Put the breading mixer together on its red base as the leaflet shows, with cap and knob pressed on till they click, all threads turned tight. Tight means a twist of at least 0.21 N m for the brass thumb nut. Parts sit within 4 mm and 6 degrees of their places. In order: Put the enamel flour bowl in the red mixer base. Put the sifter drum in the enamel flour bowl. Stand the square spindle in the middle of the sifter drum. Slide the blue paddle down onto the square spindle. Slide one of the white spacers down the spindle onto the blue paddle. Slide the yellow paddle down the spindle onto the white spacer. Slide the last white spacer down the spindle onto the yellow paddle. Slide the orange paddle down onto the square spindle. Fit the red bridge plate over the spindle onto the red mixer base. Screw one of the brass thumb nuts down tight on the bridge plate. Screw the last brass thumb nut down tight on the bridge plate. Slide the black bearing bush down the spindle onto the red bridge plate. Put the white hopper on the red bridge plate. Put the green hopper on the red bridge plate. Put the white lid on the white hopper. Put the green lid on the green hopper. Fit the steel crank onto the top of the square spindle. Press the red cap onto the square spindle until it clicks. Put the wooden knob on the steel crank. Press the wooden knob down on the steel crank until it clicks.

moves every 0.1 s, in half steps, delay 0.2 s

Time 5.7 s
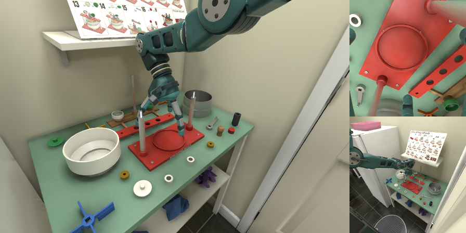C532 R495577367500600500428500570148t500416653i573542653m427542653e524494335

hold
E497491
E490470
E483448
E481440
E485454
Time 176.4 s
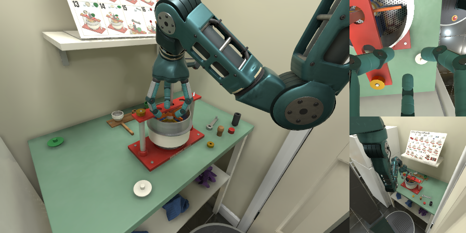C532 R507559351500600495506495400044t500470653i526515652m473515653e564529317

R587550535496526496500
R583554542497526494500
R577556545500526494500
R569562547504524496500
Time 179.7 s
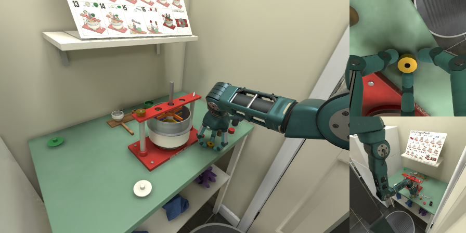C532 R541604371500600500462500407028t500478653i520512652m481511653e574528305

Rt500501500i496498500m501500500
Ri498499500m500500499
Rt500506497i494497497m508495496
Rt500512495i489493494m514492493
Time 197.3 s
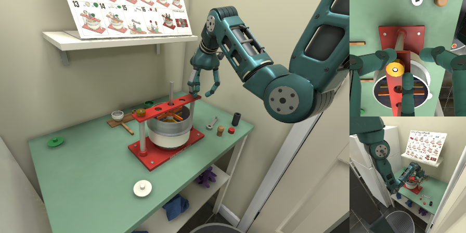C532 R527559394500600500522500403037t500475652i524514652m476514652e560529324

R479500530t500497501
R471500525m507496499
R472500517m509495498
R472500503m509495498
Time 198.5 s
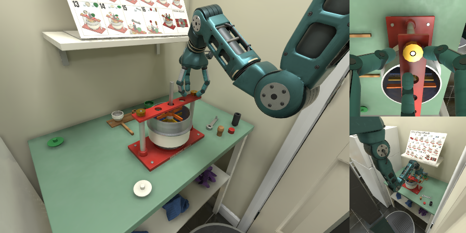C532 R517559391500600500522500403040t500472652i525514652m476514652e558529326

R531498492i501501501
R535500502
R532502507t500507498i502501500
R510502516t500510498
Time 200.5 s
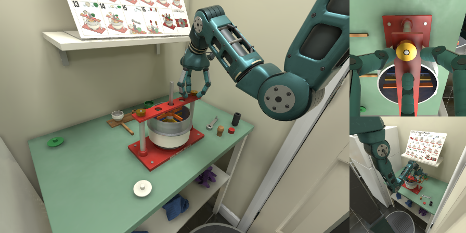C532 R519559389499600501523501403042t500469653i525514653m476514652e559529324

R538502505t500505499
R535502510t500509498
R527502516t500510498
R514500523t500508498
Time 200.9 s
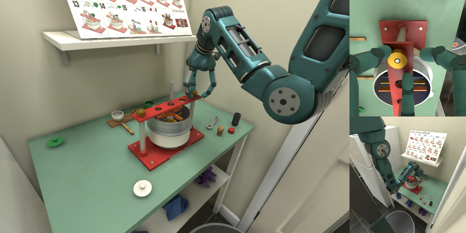C532 R525560391500600500522500403042t500468654i524514653m476514652e561529322

R501500530t500502499
R488500531t500498500
R481500530
R477500528t500498501m505497499
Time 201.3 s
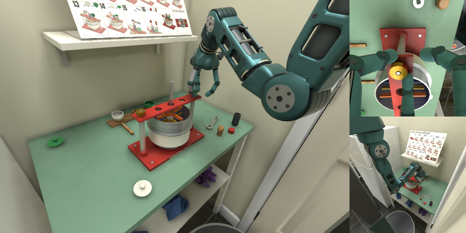C532 R526560395500600499523499403042t500474652i524514653m471517653e559529326

R473500521m508495499
R472500508m509495498
R472500494m508496498
R475498483m501499500
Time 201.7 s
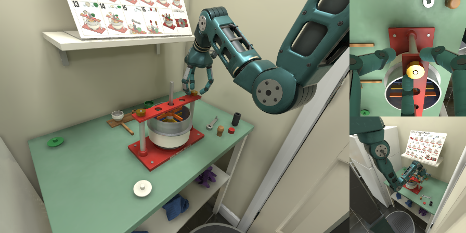C532 R521560399500600500522500403040t500472653i524514653m475514653e556528330

R479498476m498501500
R486500469
R492500466i493496498
R500502469i491495497
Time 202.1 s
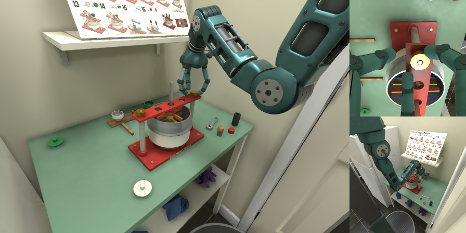C532 R518559395501600500522500403044t500472653i531518654m476514652e556528328

R510500473i491495497
R523500480
R530500490i500500501
R534502497i502501501
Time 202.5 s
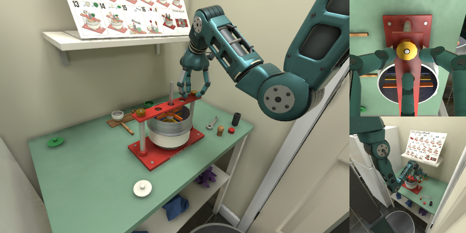C532 R519559389500600501523501403038t500471653i522513651m476514652e559529324

R537502503i503502501
R534502509t500508497
R527502516t500510497
R514500523t500509497
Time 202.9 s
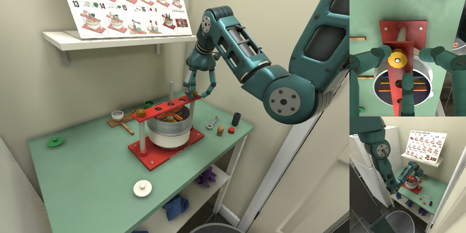C532 R525560391500600500523500403043t500467654i524514652m476514652e561529322

R503500531t500503499
R491500531t500498501
R481500530
R476500527t500497501m506497499
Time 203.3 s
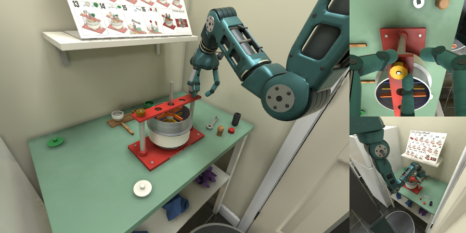C532 R526560395500600499523499403042t500474651i525514652m471517653e559529326

R473500521m508495498
R472500508m509495498
R472500494m507496498
R475500483m501499500
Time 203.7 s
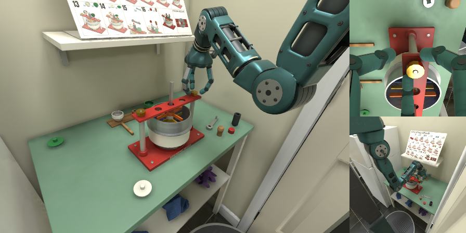C532 R521560399500600500522500403040t500472652i525514652m476514652e556528330

R480498474m499501501
R486500469i496498499m498501501
R492500466i493496498
R500500469i491495498
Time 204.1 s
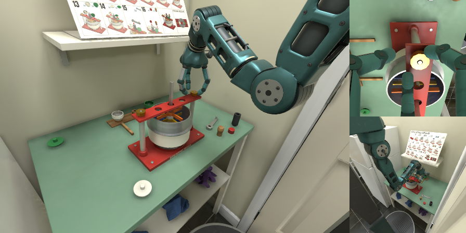C532 R518559395500600500523500403044t500472652i531518654m477513652e556528328

R510500473i491495498
R523502480
R528500489i501500500
R534500497t500501500
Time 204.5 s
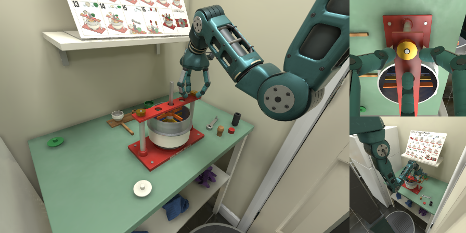C532 R519559390500600501522501403038t500471653i522513652m476514652e559529324

R540502506t500504499
R541502513t500507498
R531502517t500510498
R517500523t500508498
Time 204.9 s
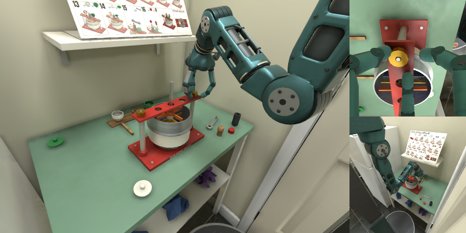C532 R525560391500600500523500403042t500467653i524514652m476514652e561529322

R501500530t500502500
R488500531t500498500
R480500531
R474498528
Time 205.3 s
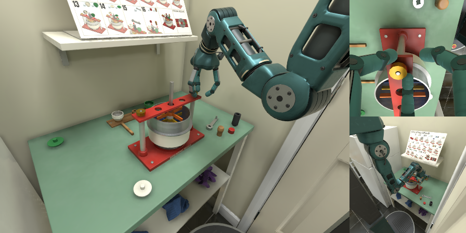C532 R526560395500600499523499403042t500474652i524514652m471517654e559529326

R472500522m508495497
R473500510m509495497
R472500494m507496497
R475498480m501499500
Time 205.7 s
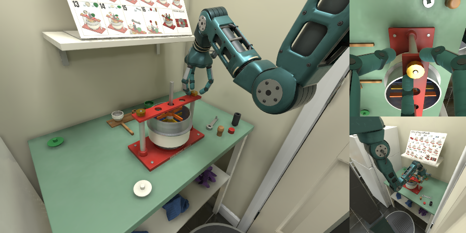C532 R521560399500600500523500403039t500472652i524514652m476514652e556528330

R480498474m498501501
R485500467
R490500465i493496499
R499500467i491495498
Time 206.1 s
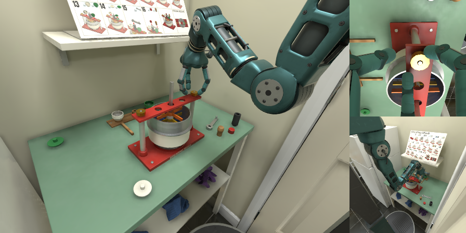C532 R518559395501600500523500403044t500472652i531518654m476514652e556528328

R510500473i491495497
R523502480i495497498
R531500489i501500500
R534500497
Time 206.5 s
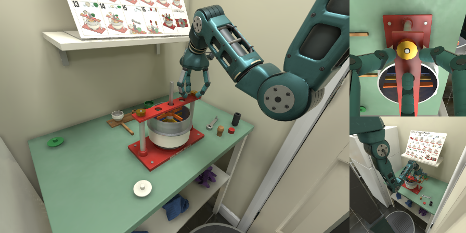C532 R519559389499600501523501403039t500470653i522513651m476514652e559529324

R538502505
R530502513t500508499
R503502523t500510498
R483500522t500509498
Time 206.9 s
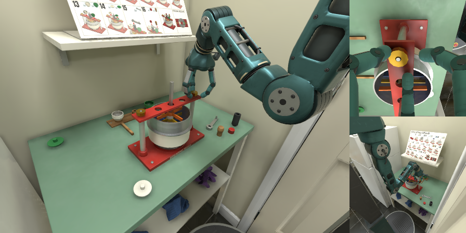C532 R524560391500600500523500403042t500467653i524514652m476514652e561529323

R483500514
Rt500499500
Rt500497500
Rt500497501
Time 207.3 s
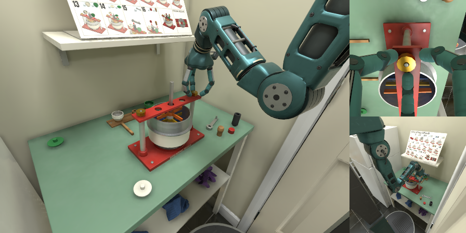C532 R522560394500600500522500403037t500475652i524514652m476514652e559529326

hold
hold
R500500500
hold
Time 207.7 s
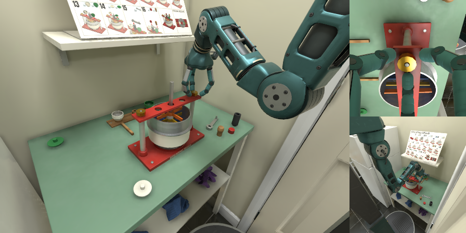C532 R522560394500600500522500403039t500472653i524514652m476514652e559529326

hold
hold
Rt500503500i498499500m502499500
Rt500505500i497498500m504498500
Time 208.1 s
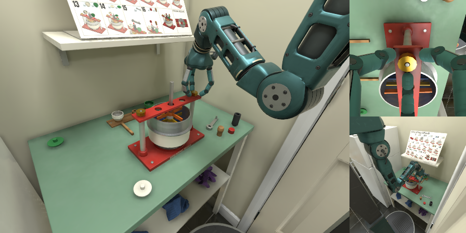C532 R522560394500600500522500403039t500472653i524514652m476514652e559529326

Rt500505500
Rt500505500i496498500m504498500
Rt500505500m504498500
Rt500505500i496498500m504498500
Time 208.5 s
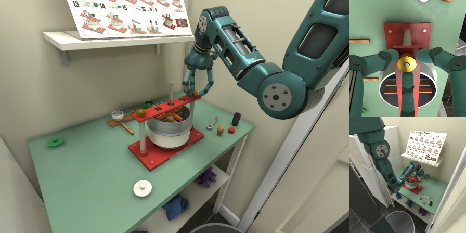C532 R522560394500600500522500403030t500478653i521512652m479512652e559529326

Rt500500499i496498500m504498500
Rt500499499m500500499
Rt500503499i499500500m502499499
Rt500513496i490494495m512493494
Rt500520492i481489489m521488489
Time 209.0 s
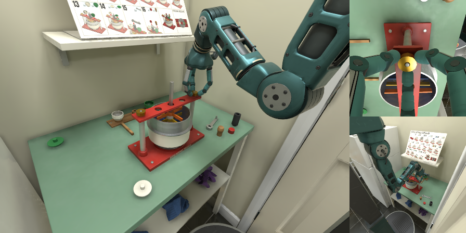C532 R522560394500600500522500403025t500479653i517510652m481511652e559529326

Rt500519491i481489488m521487488
Rt500519491i480488488m522487487
R500500497500502500500t500521489i478487486m525485485
R499500499500504500500t500523487i476486483m527484482
R499500499500508500500t500524487i475485483m528483481
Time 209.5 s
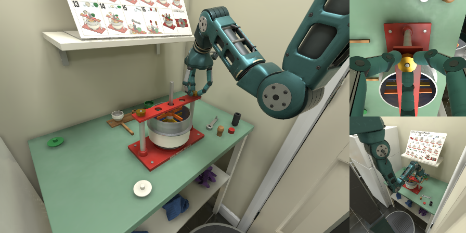C532 R522560394500600500522500402021t500481653i515509651m482510652e559529326

R499500499500514500500m528483481
R499500499500524500500t500524487m529483481
R499500499500534500500
R499500499500538500500
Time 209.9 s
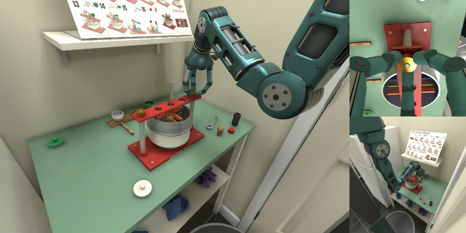C532 R522560394500600500509500400021t500481652i515509651m482510652e558529326

R500500500500540500500
R500500500500540500500
R500498500500540500500
R500498500499538499500
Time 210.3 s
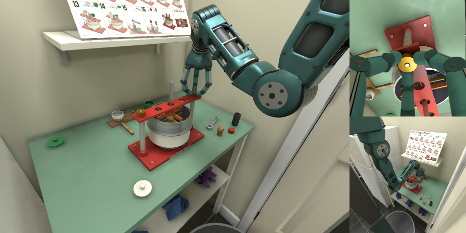C532 R522560394500600501484500401021t500482652i515509651m483510652e556528328

R500500500499538499500
R500500500500530500500i475485482m527483481
R500498500500520500500
R500498500500514500500
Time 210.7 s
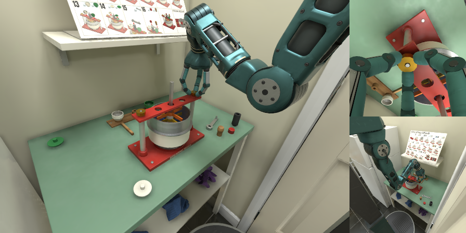C532 R522560394500600500461500408020t500482652i515509651m483510652e554528330

R500500500500514500500
R500500500500514500500
R500498500500514500500m527483481
R500498500500516500500m527483481
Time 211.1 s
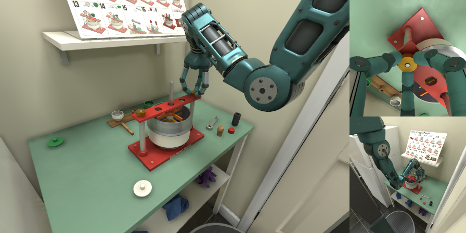C532 R522560394500600500453500412020t500482652i515509651m483510652e553527331

R500500500500516500500m527483481
R500500500500496500500m527483481
Ri474485482m527483481
Rm527483481
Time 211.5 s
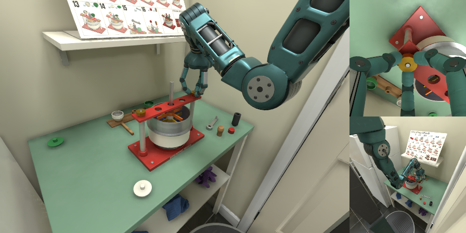C532 R522560394500600501448500414020t500482652i516509651m483510652e552527332

Rm527483481
Rm527483481
Rt500517491i481489488m520487488
R500500500500502500500t500505498i494497497m506496497
Rt500499500i501500500m499500500
Rt500499500
Rt500498500i501501500m499501500
R500500500t500498500i501501500m499501500
Rt500493500i505503500m495503500
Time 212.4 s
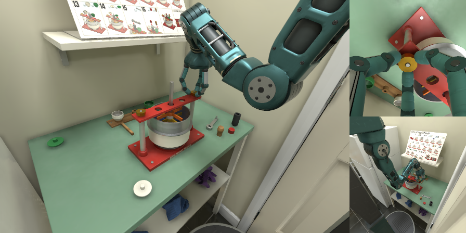C532 R522560394500600500450500414026t500479653i518510652m481511652e552527332

Rt500488500i511506500m490506500
hold
Rm495503500
hold
hold
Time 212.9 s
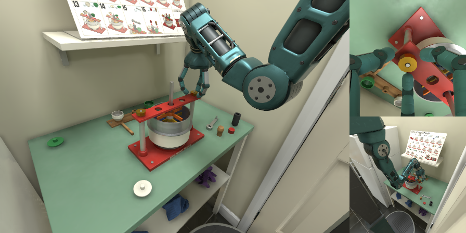C532 R522560394500600500450500414047t500468653i527516652m472516652e552527332

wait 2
R500496500
R500482500
R504468501
R518470504500502500500
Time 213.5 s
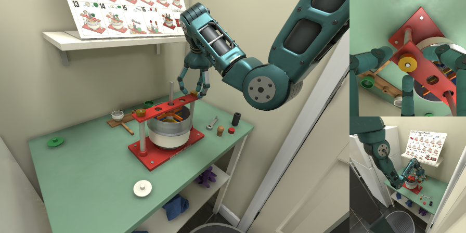C532 R522559394500600500450500414050t500467653i529517652m471517652e552527332

R537480512500504500500
R559496520499506501500
R580508528499506501500
R590524529499506501500
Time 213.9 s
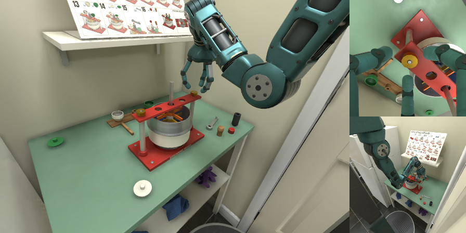C532 R527554396499600501448500414050t500467653i529517652m471517652e553527333

R592536528500508500500
R587548526500508500500
R583554525501506499500
R580558522500506497500
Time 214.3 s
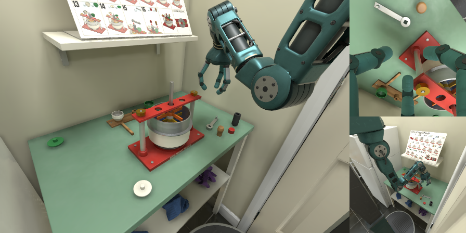C532 R546560402498600499444498417050t500467653i529517652m471517652e559528331

R582560521500506497500
R576558520501506499500
R572556519503504497500
R563550516503504497500
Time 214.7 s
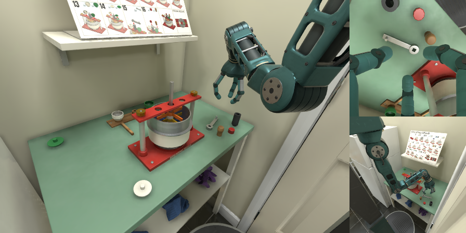C532 R563572406499600499440498420050t500467653i529517652m471517652e563528329

R552542513
R538530510501502499500
R525520509501502499500
R513510504
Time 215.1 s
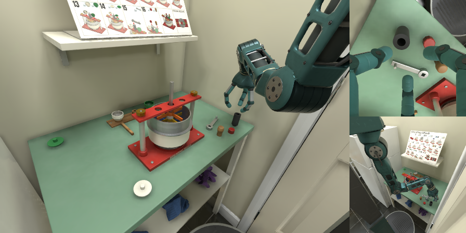C532 R575582410499600499438499421050t500467653i529517652m471517652e564528330

R504504501
hold
hold
hold
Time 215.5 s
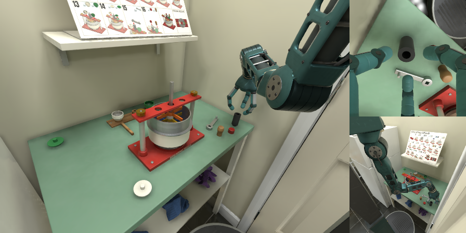C532 R578584411500600500438500422050t500467653i529517652m471517652e565528331

hold
hold
R497500500
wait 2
R500502500
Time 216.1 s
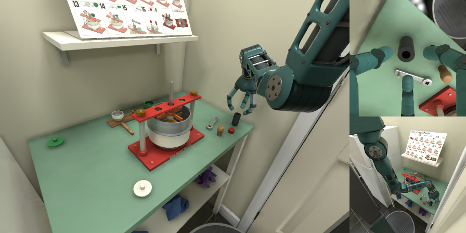C532 R577584410500600500438500422050t500467653i529517652m471517652e565528331

R500518500
R500536503
R500546503
R499546501500498500500
R500544500
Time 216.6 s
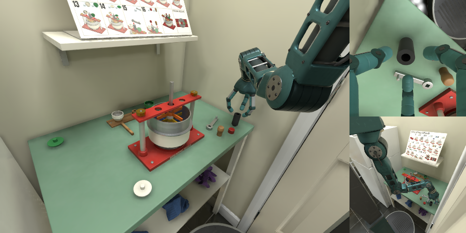C532 R577589411500600500438500422050t500467653i529517652m471517652e565528331

R500542500
R500534500
R500526500
R500514500
